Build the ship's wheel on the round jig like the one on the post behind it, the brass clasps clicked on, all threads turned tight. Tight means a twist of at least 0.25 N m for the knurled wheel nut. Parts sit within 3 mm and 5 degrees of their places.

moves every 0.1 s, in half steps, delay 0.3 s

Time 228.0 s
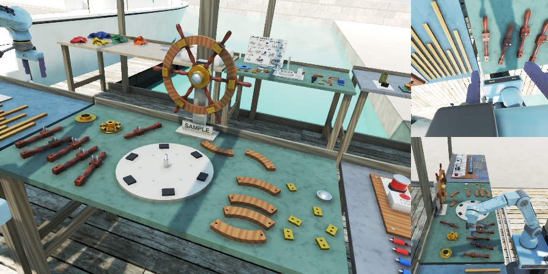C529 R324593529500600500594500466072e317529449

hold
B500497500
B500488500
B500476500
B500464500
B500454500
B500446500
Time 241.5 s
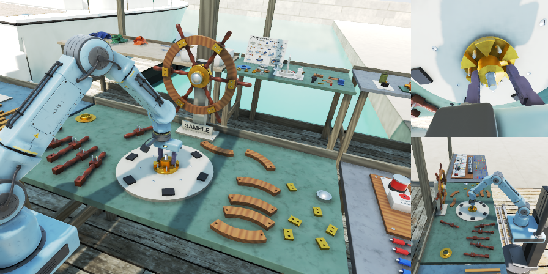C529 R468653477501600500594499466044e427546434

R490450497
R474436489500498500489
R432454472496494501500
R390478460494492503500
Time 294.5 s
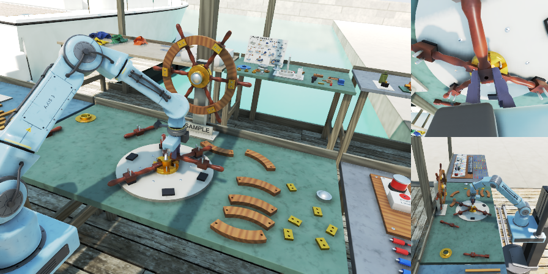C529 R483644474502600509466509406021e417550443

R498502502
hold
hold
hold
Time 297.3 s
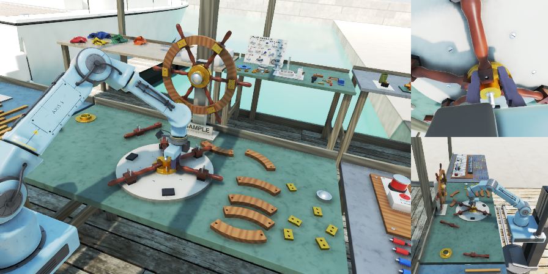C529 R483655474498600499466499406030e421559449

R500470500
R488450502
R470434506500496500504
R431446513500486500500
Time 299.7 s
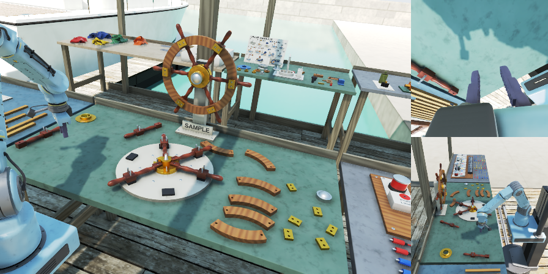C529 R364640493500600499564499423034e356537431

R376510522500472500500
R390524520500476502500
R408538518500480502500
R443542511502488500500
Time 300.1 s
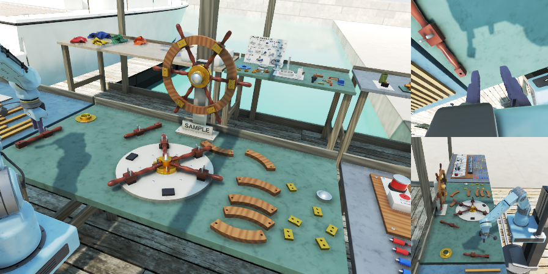C529 R335640498501600499581499441034e344542432

R474538505502494500500
R492524501
R498512500
hold
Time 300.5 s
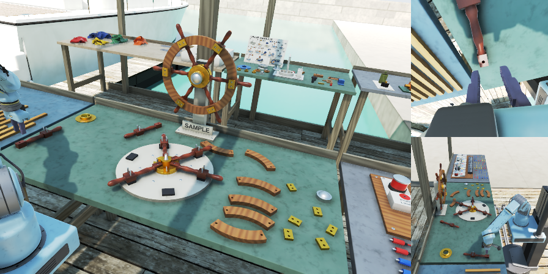C529 R315647501501600499588499453034e335551436

hold
R502512500
R504526498
R504538498
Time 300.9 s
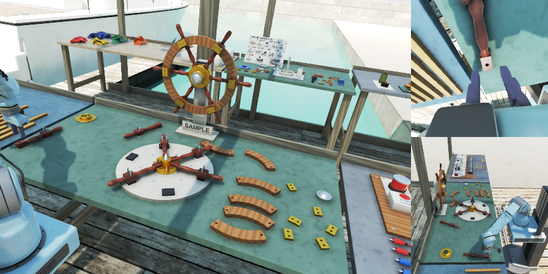C529 R314650501501600500589499454034e334553437

R504538499
R502528500
R500514500
hold
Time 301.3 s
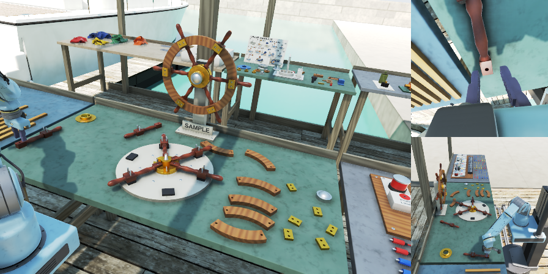C529 R315655501501600500589500454034e333555438

R500502500
R500500500500500500466
hold
R500500500
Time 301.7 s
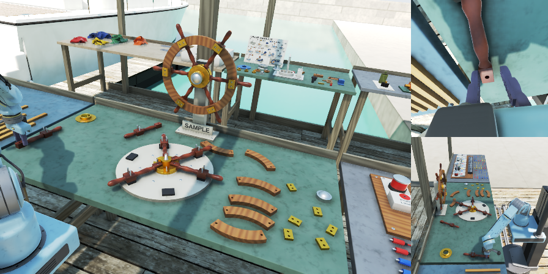C529 R315659501500600500589500454034e333557440

hold
hold
hold
hold
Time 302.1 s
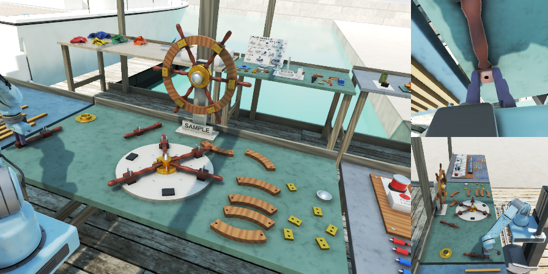C529 R315659501500600500589500454021e333557440

hold
R500484500
R506462499500498500500
R533434494500490500500
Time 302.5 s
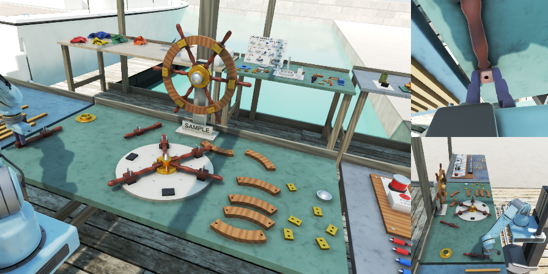C529 R315659501500600500589500454021e333557440

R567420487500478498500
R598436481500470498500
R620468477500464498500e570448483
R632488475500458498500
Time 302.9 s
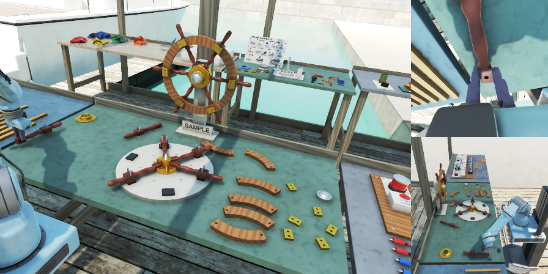C529 R318652500501600500590499457021e336552437

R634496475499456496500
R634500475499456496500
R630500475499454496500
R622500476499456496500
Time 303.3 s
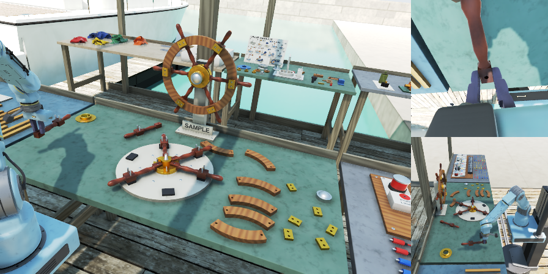C529 R342643496502600500598499483021e352540434

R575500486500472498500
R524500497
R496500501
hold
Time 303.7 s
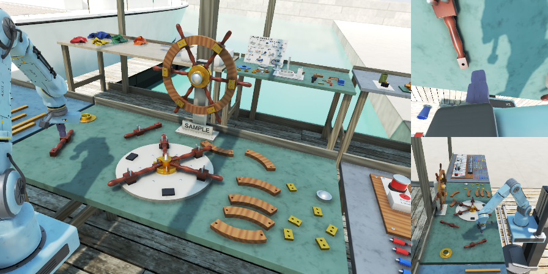C529 R371642491504600501599496517000e369534432

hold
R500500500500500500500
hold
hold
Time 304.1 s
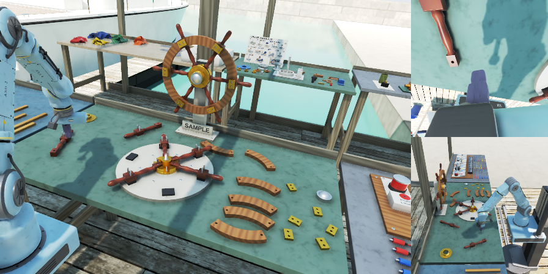C529 R374642491504600501598496521000e371534432

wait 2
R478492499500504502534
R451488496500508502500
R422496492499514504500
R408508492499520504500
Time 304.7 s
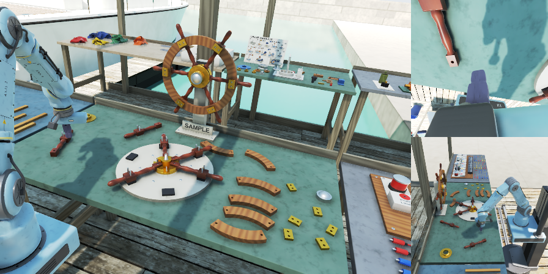C529 R374642491504600501598496521000e371534432

R429522495499516504500
R461528497500508502500
R488524500
R496512499
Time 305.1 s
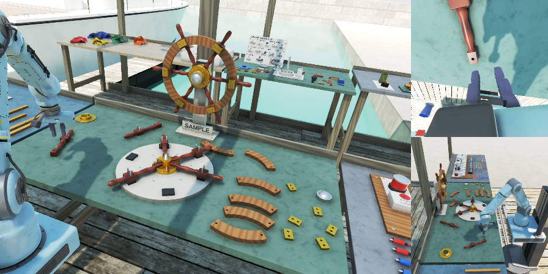C529 R359642489502600500599498510032e364534431

R500504500
hold
hold
hold
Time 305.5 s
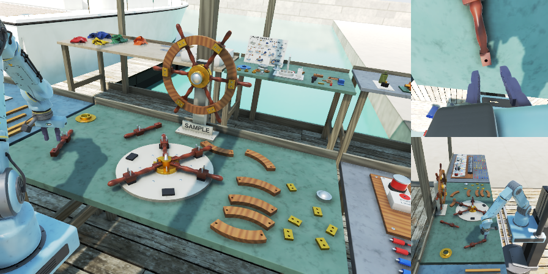C529 R353646489501600500600499507034e361536433

R500512500
R500524500
R500534500
R502540500
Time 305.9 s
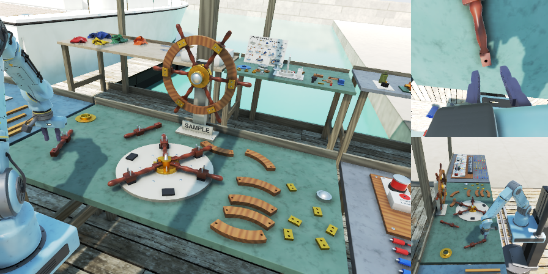C529 R354647489501600501600499507034e361536433

R502540502
R502536502
R502524500
R500512498
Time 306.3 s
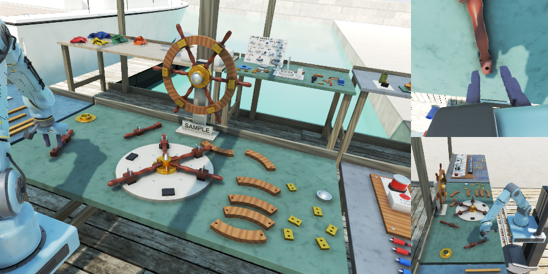C529 R354653489501600500600499507034e360540437

hold
R500500500
R500500502500500500466
hold
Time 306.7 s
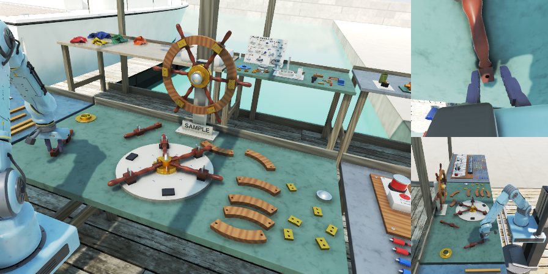C529 R354659489500600500600499507034e359543440

R500500500
hold
hold
hold
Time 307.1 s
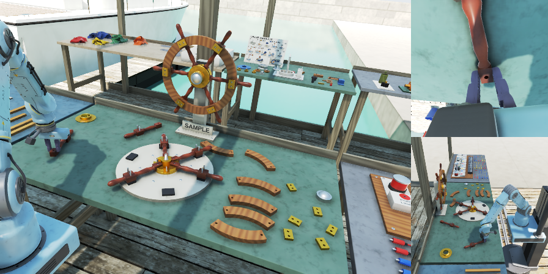C529 R354659489500600500600499507021e359543440

hold
hold
R500484500
R506462499
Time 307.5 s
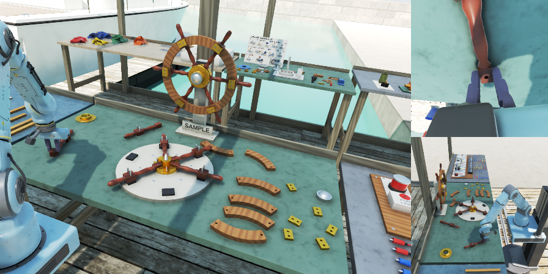C529 R354659489501600500600499507021e359543440

R536434495500490500500
R569420491500478498500
R603438485502468498500
R625470482502462498500
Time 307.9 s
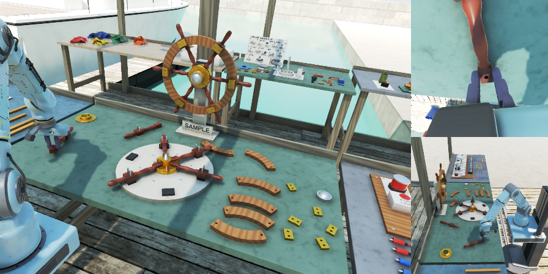C529 R355653489501600500600499508021e360541438

R637490483501460496500
R637498481501458496500
R637500481501454496500
R633500483501454496500e571498491
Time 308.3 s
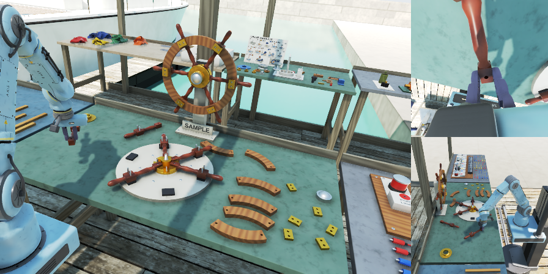C529 R379643486502600501595498532021e374532430

R635498483503454496500e575500488
R637500481504454498500e583504485
R637500481504454498500
R635500483504456498500
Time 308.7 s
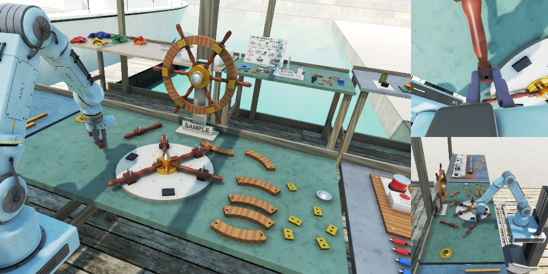C529 R405643483504600503581495559021e391531428

R637502483504458498500
R631504483504462498500
R611508484502470500500
R583512487502478500500
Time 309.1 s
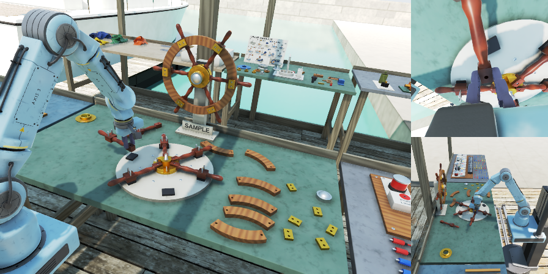C529 R438642479504600507553492584021e410532425

R548520494502488500500
R518520498
R502514502
hold
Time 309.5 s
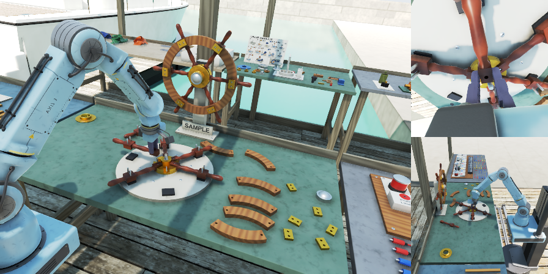C529 R460645476503600509535490593021e427537421

R500502500
hold
hold
R498502500498498500500
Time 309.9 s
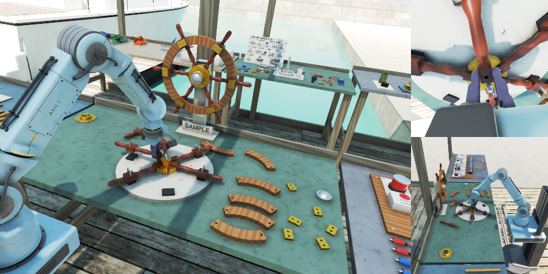C529 R461647476503599510534490593021e429539422

R498504500498496498500
R498510500
R498514498
R500516498
R500514500498500500500
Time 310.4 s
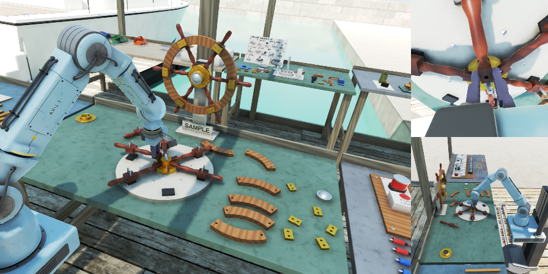C529 R461648476504600509532490594021e429539422

R500514500491500505500
R500510502483500508500
R500506502487500506500
hold
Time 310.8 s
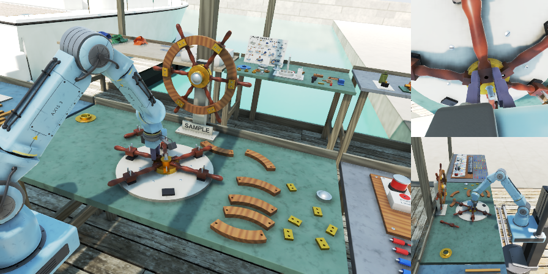C529 R461651476504600508532492594021e430541424

hold
R500506500496502502500
R500514500492502503500
R500512500
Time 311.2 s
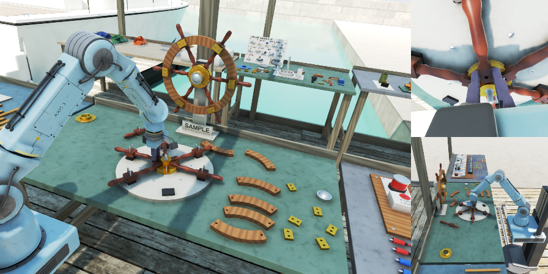C529 R461652476501600500533500595021e431544427

R500506498498500500510
R500506498498500500509
R500504500
hold
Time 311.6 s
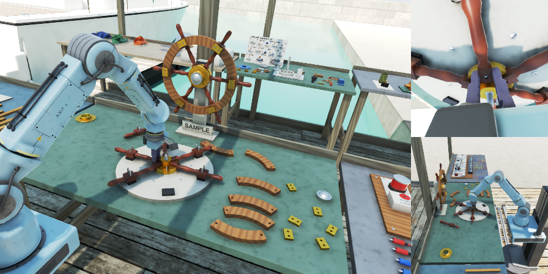C529 R461654476499600497533503594021e431545429

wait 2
R500500498
R498494496
R496480501
R494468513500506500500
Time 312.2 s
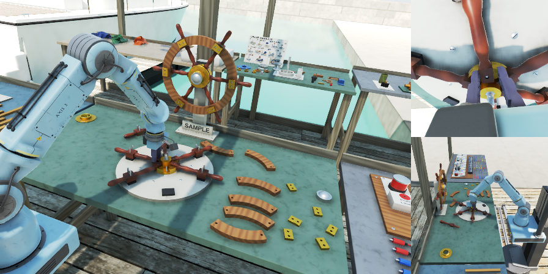C529 R461654476499600497533503594029e431545429

R481464553502524504500
R463468591505544505470
R454482615507558505500
R454492617507564505500
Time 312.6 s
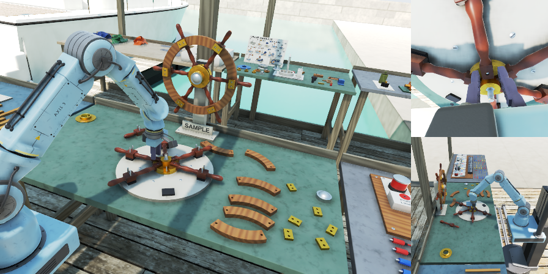C529 R460650477499600496535504594030e430543428

R456500616507568507500e462540565
R455500619509572505500
R455500619510572503500
R458500614512570502500
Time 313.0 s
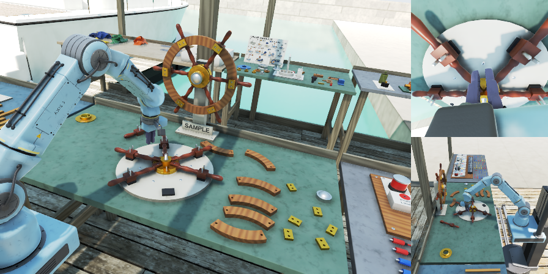C529 R451646499495600502569502573003e423548438

R460500614512570500500
R460500614510566499500
R460504610508558497500
R464508597508550497500
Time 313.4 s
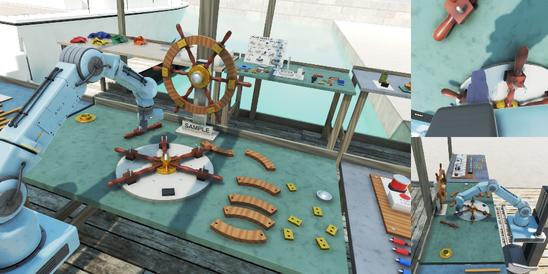C529 R441646524495599512596502527000e413558452

R473512572506534499500
R483512544504520499500
R497510521
R497506508
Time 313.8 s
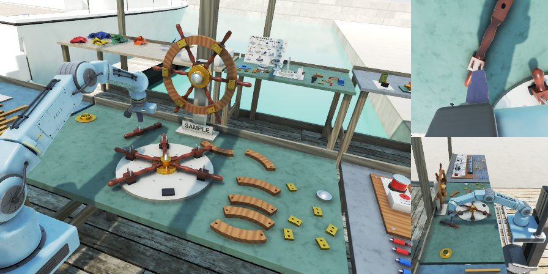C529 R432646547504598519599500483000e403574464

R500502502500500500500
hold
hold
hold
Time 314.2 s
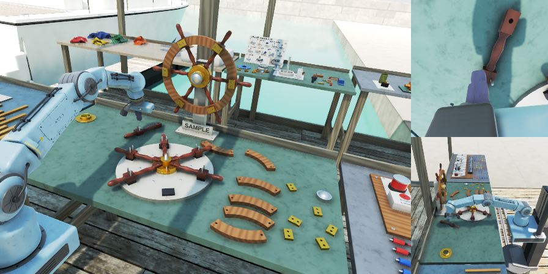C529 R430649554505598520597500474000e401582468

R502504498
R504508498500502500500
R502516500
R500524500
R500530500
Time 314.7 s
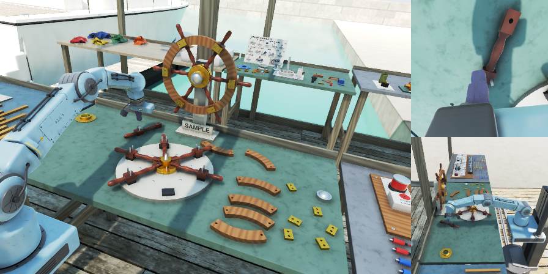C529 R430649553506598520596500474000e402582468

R500534500
R500536500
R500534500
R500524500
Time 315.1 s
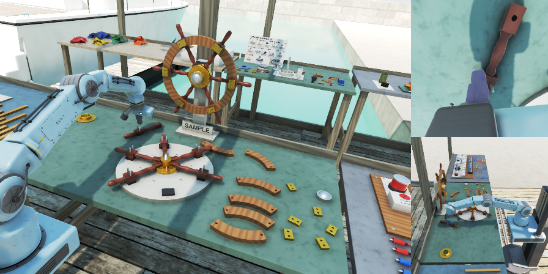C529 R431654553506598520596500473000e402584469

R500516498
R499506492
R500502484
R500498472
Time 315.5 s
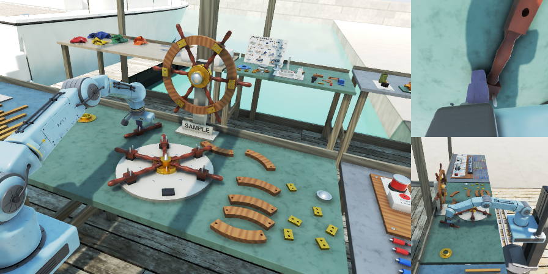C529 R431661554506598520596500473000e402587470

R503500461
R502500453
R502500449
R500498450
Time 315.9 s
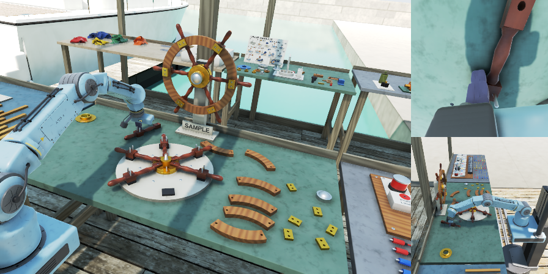C529 R431661549506598520596500473000e401582468

R502498449
R502500451
R502500451
R500500456
